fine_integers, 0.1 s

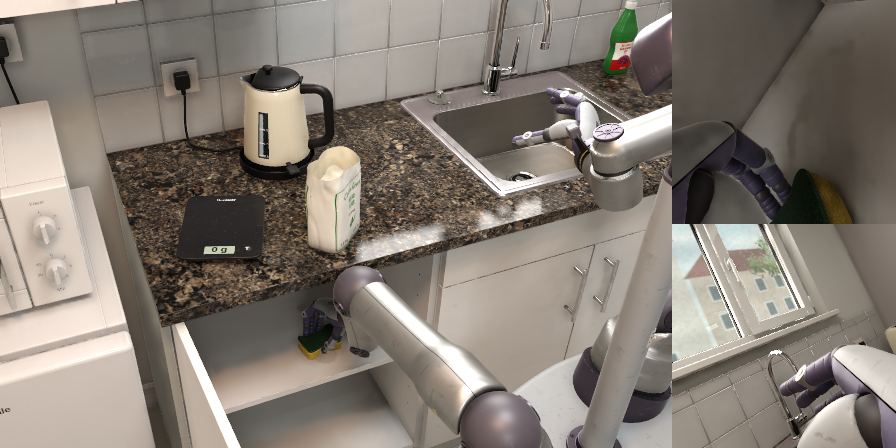R 353 -249 1185, 95 1 -32, 14 -92 37, 106, tips 16 -12 136, 28 115 137, 6 116 138, -18 116 134. L 672 21 548, 24 30 -92, -96 23 -17, 42, tips 16 -16 137, 25 -74 138, 6 -74 138, -13 -68 134. Camera -339 818 1826, 62 -52 -59, -64 -77 1
35344,-24867,118544,23318,4919,16834,10560,1639,-1215,13572,2838,11469,13733,550,11575,13786,-1762,11578,13387,67163,2097,54828,-17346,21403,1170,4175,1595,-1571,13749,2453,-7424,13803,550,-7368,13828,-1325,-6759,13424

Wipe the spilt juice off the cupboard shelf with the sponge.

35382,-24867,118536,23320,4925,16836,10560,1639,-1213,13573,2838,11469,13733,550,11575,13786,-1762,11577,13388,71582,2586,54728,-17350,21386,1091,2648,1654,-2372,13699,2452,-7131,13747,550,-7096,13788,-1342,-6645,13329
